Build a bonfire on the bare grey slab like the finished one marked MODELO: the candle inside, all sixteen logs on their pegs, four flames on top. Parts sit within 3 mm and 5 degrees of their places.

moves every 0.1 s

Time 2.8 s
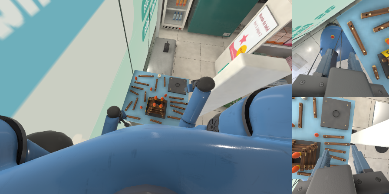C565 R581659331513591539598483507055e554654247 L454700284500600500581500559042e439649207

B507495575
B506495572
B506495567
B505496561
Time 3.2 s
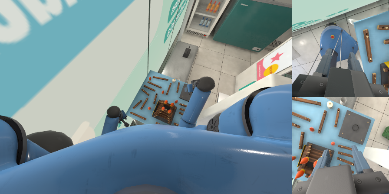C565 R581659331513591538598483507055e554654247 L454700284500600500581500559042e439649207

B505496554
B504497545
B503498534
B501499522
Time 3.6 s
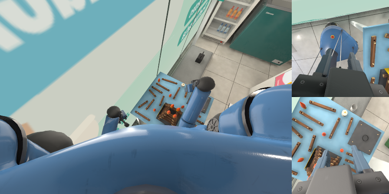C565 R581659331513591538598483507055e553654249 L454700284500600500581500559042e440649206

B501499510
hold
hold
hold
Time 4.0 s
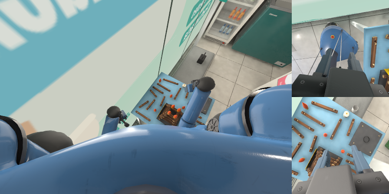C565 R581659331513591539598483507055e553654249 L454700284500600500581500559042e440649206

hold
hold
R500502500 L500502500
R500507500e500508500 L500507500e500508500
R500514500e500516501 L500514500e500516500
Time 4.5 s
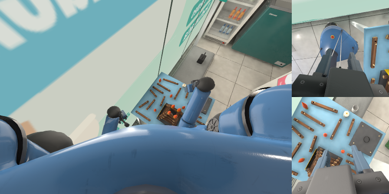C565 R581659331513591539598483507055e553654249 L454701285500600500581500559042e440649206

R500519500e500520501 L500519500e500520500
R500523500e499520498 L500523500e500520500
R500525500e499520497 L500525500e500520499
R500523500e499520498 L500523500e500520499
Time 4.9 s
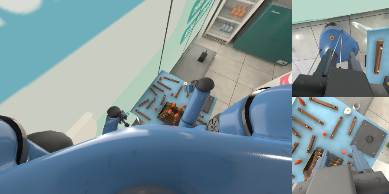C565 R581660331513591538598483507055e553654248 L454702284500600500581500559042e440649206

R500520500e500520499 L500520500e500520500
R500520500e500520500 L500520500e500520500
R500520500e500520500 L500520500e500520500
R500518500e500520501 L500518500e500520500
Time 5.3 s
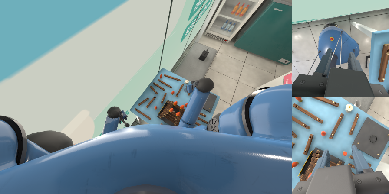C565 R581661331513591539598483507055e553654248 L454702285500600500581500559042e440649206

R500517500e500520501 L500518500e500520500
R500519500e500520500 L500520500e500520500
R500520500e500520500 L500519500e500520500
R500520500e500520499 L500519500e500520500
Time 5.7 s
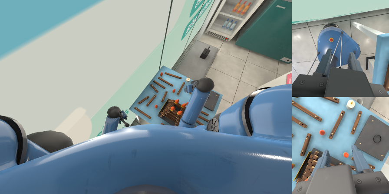C565 R581660331513591539598483507055e553654248 L454702284500600500581500559042e440649206

R500519500e500520500 L500519500e500520500
R500519499e500520500 L500519500e500520500
R500516500e501520502 L500517500e500520500
R500512500e502518505 L500512500e500519500
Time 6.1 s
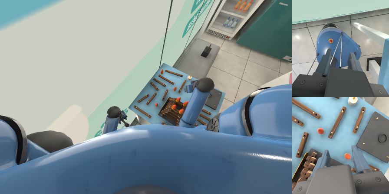C565 R581660331513591539598483507055e553654248 L454702284500600500581500559042e440649206

R500506500e501511503 L500505500e500511500
hold
hold
hold
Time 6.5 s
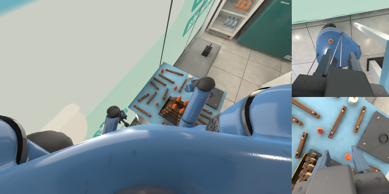C565 R581658331513591539598483507055e553654249 L454700284500600500581500559042e440649206

hold
R500497500501500499500
R500493501502500499500
R500492501502500499500
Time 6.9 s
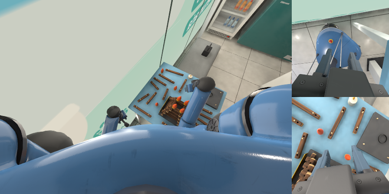C565 R581657331514591540598482507055e553654249 L454700284500600500581500559042e440649206

R500493500502500500500
R500496500501500500500
hold
R500500500
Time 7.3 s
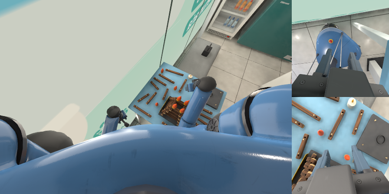C565 R581655331514590541598482507055e553654250 L454700284500600500581500559042e440649206

hold
R500499500
R500495500e500494500 L500495500e500494500
R500487500e500486499 L500487500e500486500
R500481500e500481500 L500481500e500480500
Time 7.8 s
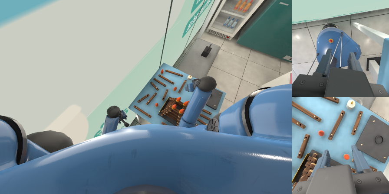C565 R581655331514590541598482507055e553656250 L454700284500600500581500559042e440650206

R500480500e500480500 L500480499e500480500
R500483500e500482499 L500483499e500482500
R500491500e500489499 L500491500e500489500
hold
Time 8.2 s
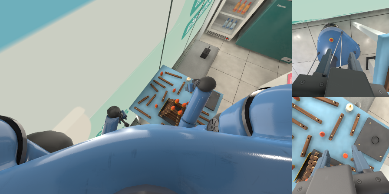C565 R581656332514590541598482507055e553654250 L454701284500600500581500559042e440649206

hold
hold
hold
R510503500500502500500
R522507500499505499500
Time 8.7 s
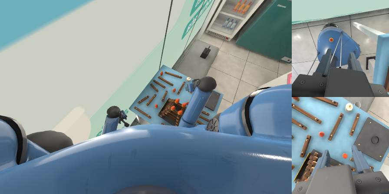C565 R583656332515590541598482505055e554654250 L454700284500600500581500559042e440649206

R536512501498508499500
R547516503496511500500
R551519506494512502500
R551520510493512504500
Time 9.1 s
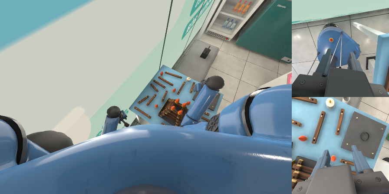C565 R602663333519592533598483492055e558654257 L454700284500600500581500559042e440649206

R549520516493512506500
R544520523493512507500
R532520534493512507500
R519520544493512508500
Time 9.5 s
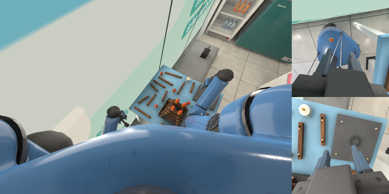C565 R621672343514597519597491475055e571649273 L454700284500600500581500559042e440649206

R502520549494512508500
R488519550495512507500
R478519548495512506500
R472518545495511505500
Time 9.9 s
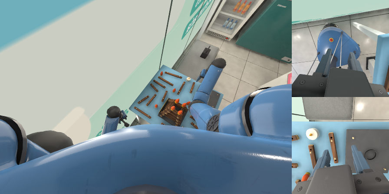C565 R618682364505600508591499458055e577640291 L454700284500600500581500559042e440649206

R469517541496511504500
R470515535496510503500
R477511526496507502500
R484507517498505502500
